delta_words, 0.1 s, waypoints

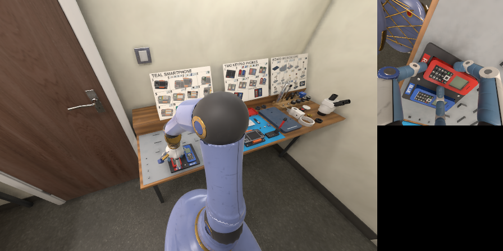R -69 625 369, 0 100 0, -34 0 94, 59, tips 0 -37 141, 33 19 141, -33 19 141. Base. Camera 648, 0 69 72, 100 0 0

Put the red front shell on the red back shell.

R up 1 cw 1 open 7t500496505i503502505m497502505 B500500500
